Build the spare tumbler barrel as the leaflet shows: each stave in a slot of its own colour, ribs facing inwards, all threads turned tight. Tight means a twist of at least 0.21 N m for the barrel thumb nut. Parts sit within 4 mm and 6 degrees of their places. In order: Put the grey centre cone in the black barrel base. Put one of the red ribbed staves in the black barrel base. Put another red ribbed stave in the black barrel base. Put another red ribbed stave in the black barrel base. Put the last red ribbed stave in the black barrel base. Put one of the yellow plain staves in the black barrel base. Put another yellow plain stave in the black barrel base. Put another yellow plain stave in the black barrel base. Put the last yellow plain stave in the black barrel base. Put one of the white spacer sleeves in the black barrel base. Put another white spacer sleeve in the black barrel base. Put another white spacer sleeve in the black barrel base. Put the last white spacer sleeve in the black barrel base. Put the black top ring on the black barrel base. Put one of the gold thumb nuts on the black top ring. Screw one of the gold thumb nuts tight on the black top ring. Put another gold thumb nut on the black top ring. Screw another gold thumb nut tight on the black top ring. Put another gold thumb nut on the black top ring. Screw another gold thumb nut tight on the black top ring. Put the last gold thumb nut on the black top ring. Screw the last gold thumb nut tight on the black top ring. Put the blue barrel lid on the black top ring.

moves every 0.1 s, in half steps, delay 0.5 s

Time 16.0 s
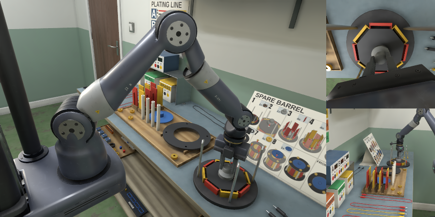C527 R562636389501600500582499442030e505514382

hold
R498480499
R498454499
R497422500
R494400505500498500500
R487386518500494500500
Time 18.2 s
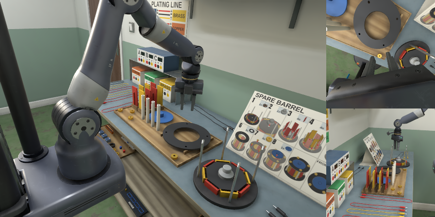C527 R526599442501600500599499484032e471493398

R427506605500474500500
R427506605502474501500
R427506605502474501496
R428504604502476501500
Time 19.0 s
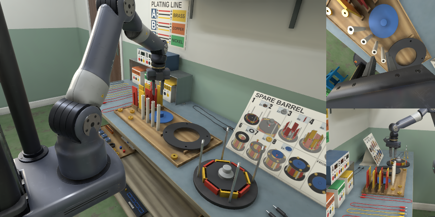C527 R495602489500600500597500523028e463501421

R430506598500474500497
R440510585502478501500
R452514567502484501500
R467518546502488501500
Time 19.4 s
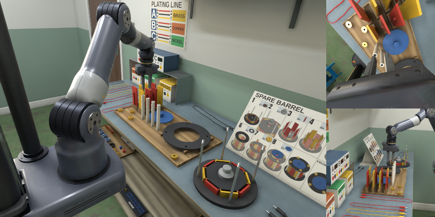C527 R479603512500600500591500541025e458511435

R480520528502492501500
R493510510
R497502500
hold
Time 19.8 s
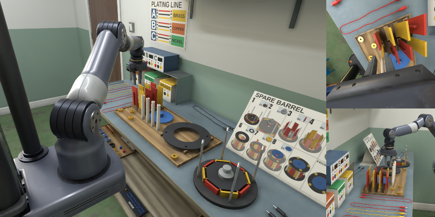C527 R466605532500600500583500556022e452526449

hold
hold
hold
R502498497
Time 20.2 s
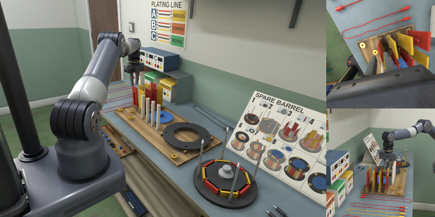C527 R462608538500600500580500560022e450536455

hold
R501498496
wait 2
R500516497
R500534497
R500540497
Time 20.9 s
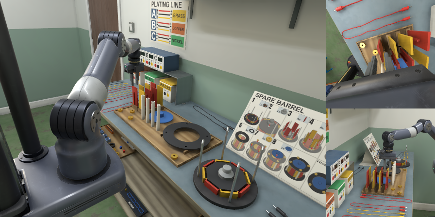C527 R462609538500600500580500560022e450535455

R500534497
R500518497
R500504497
hold
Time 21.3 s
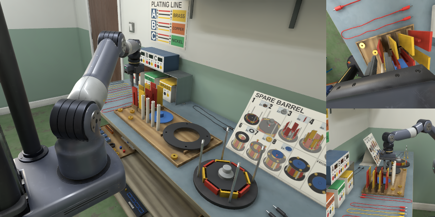C527 R462611538500600500580500560022e450536455

R500498497501500498477
R500496497
R500496497500500500500
hold
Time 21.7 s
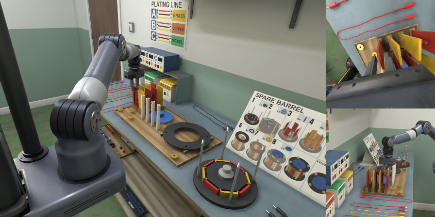C527 R462617538500600500580500560022e451538456

hold
hold
hold
hold
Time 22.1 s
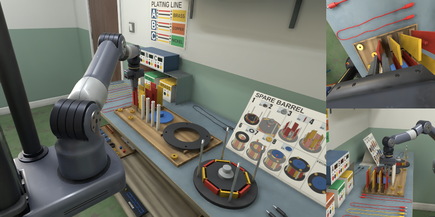C527 R462617538500600500580500560006e450537456

R498478496
R498456496
R498436496
R499424494
R500400497
R502384497
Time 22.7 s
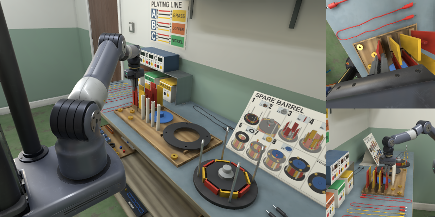C527 R462617538500600500580499560005e450538456

R502386494
R508400486500504500500
R525422461500510500500
R546442432500518500500
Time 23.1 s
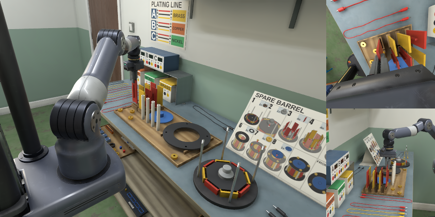C527 R462602537500600500580500560005e450534454

R563466405500526500500
R571484393500528500500
R575490389500530500500
R575492389498530499500
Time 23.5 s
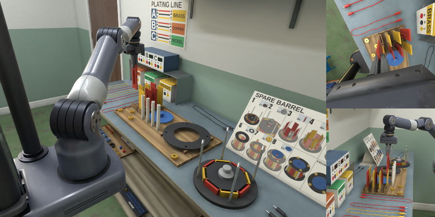C527 R463580536500600500581500558005e450532453

R575494389497530500500
R576494387497530500500
R576494387500530500500
R576494387500530500500
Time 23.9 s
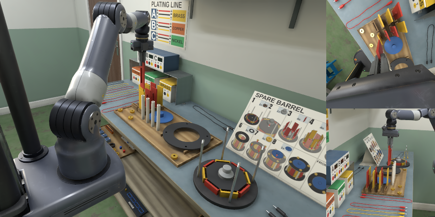C527 R477574516500600501591500542005e454511436

R575494389498530499500
R576494390498530499500
R576494390498530499500
R576494390498530499500
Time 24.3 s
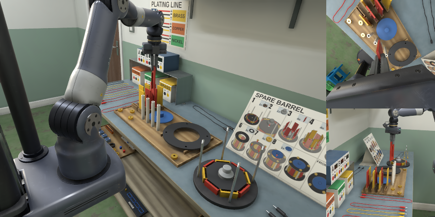C527 R493573492500600500598500520005e458498419

R576494390498528499500
R576494390500528500500
R576496390500530500500
R577494388498532499500
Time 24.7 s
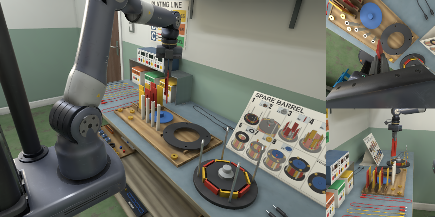C527 R510572468500600500600500497005e460492404

R576496387498530499500
R576496390498528499500
R576496390498530499500
R576494390498530499500
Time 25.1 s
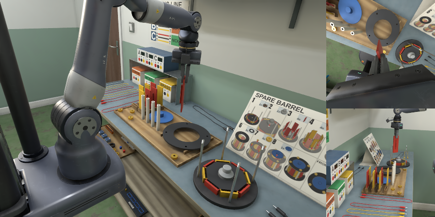C527 R526571444500600501597501475005e462490394

R575494391497530500500
R575496391499530502500
R576496390500530500500
R574496393498528499500
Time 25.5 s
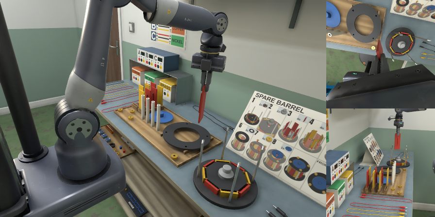C527 R542570420500600500589500454005e467490387

R565496406498526499500
R553496422498522499500
R538496443498516499500
R524498463500510500500
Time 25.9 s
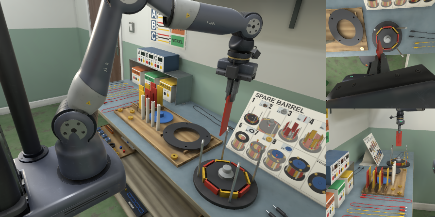C527 R558569396499600500576501435005e476493382

R511498481
hold
hold
hold
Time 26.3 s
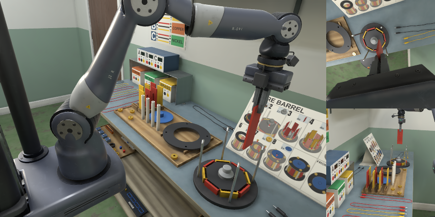C527 R571568377499600499563500422005e487498376

hold
hold
R499500502
R498500503
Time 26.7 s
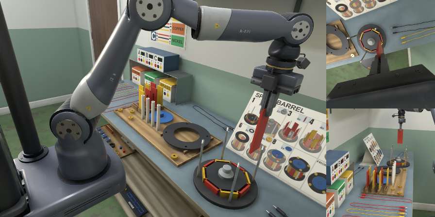C527 R574568374499600500561500420005e490500374

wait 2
R498498499
R498502499
R497518498
R497540498501500498500
R498572496
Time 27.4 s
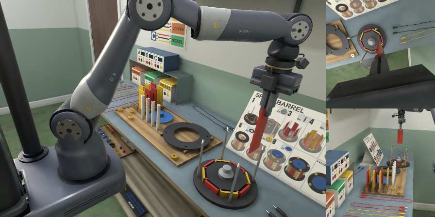C527 R574569374499600500561500421005e490500374

R500598497
R498612499
R498608499
R498588499
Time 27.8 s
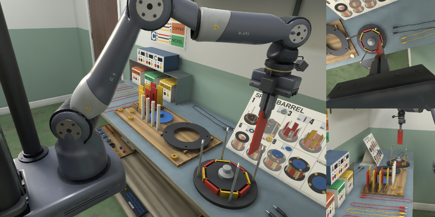C527 R573572374499600500561500421005e490500374

R498568499
R497548500
R497532500
hold
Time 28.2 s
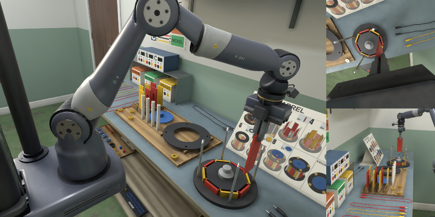C527 R573593374499600500561501421005e494503374

R498502499
hold
hold
hold
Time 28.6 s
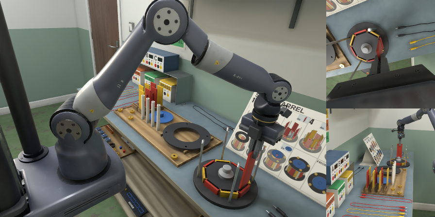C527 R573607374499600500561500421005e499507374

R499500502
R499504502
hold
R498504499
R498506499
R497510500
R497510500
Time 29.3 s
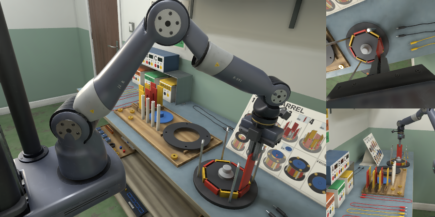C527 R573609374500600500561500421005e500508374

R498508499
R498508499
R498508499
R498508499
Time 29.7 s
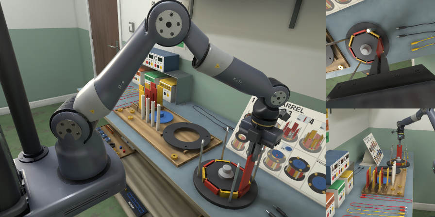C527 R574610374500600500561500421005e501509374

R498508499
R498508499
R497508500
R497508500
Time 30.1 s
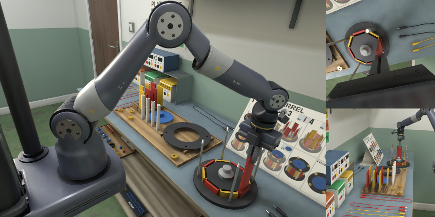C527 R573612374500600500561500421005e501509374

R498508499
R498504499
R498498499
hold
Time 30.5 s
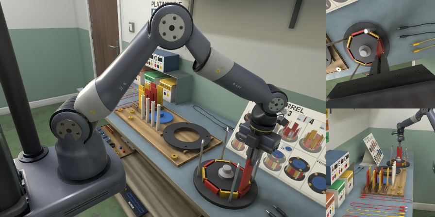C527 R574614374500600500561500421005e502510374

hold
hold
hold
hold
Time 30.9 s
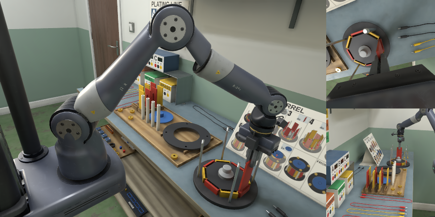C527 R573616374500600501561501421005e503511374

R498498499500500500510
R498498499500500500508
hold
hold
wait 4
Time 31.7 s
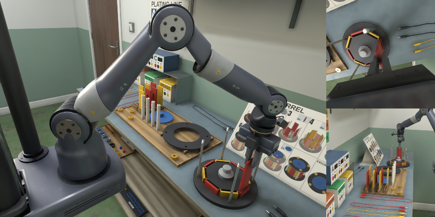C527 R573616374500600500561501421013e503511373

R497480500
R497456500
R495434507
R488426516500496500500
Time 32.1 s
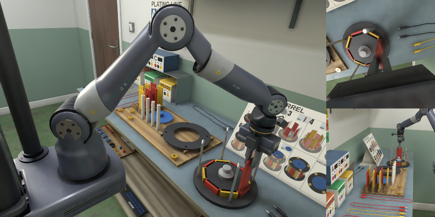C527 R573616374500600500561501421013e503511374

R469438547500486500500
R451458578500478500503
R440478602500472500500
R435490608500468500500
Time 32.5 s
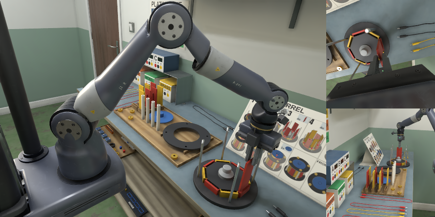C527 R573611374500600500561501421013e501509374

R433498612500468500500
R431500613500468500500
R431500610502468501500
R432500609502468501500
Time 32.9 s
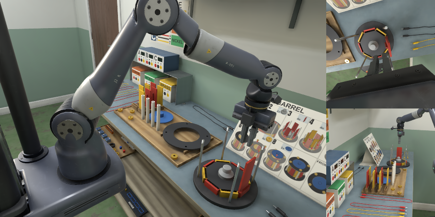C527 R568599384500600500568500427014e492502378

R433504612502466501500
R431506613500468500503
R434506610500468500500
R433506612502468501500
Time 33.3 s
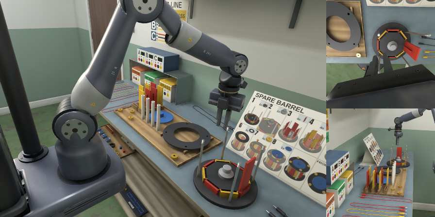C527 R554598408500600499583499445016e483497387

R434506610502468501500
R434506610502468501500
R434506610502468501500
R433506612502468501500
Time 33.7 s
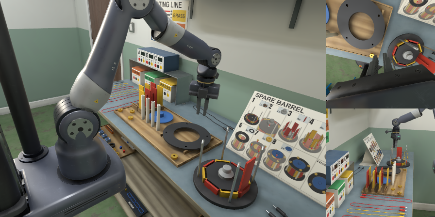C527 R539599432500600499594500467017e477496396

R433508612502468501500
R434506610503468500500
R434506610503468500500
R432506609500468500503
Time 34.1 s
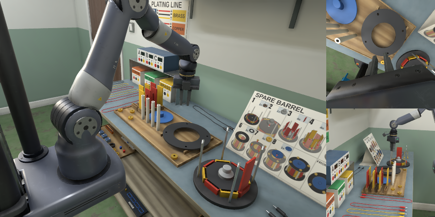C527 R525600456500600499600500491019e473498407

R432506609500468500500
R435506608502468501500
R436506607502468501500
R437508602502468501500
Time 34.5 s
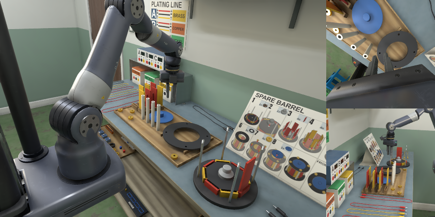C527 R511602481500600500599500515019e469503419

R443512590503472500500
R456514572503478500500
R471518548502486501500
R482520529502492501500
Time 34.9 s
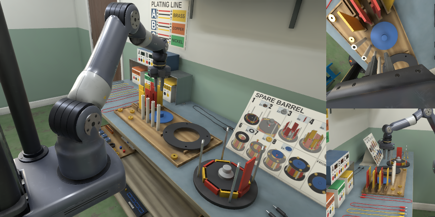C527 R496603505500600499592500538022e465512434

R492512511
hold
hold
hold
